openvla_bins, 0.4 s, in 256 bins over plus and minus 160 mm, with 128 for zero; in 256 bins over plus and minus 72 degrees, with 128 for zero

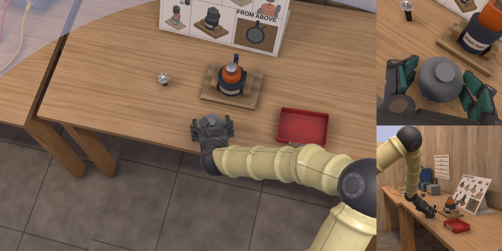R 73 0 1581, -1 -41 91, 99 -11 -4, 89. Camera 1507, -8 -37 -92

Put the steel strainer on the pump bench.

128 140 87 128 128 128 202
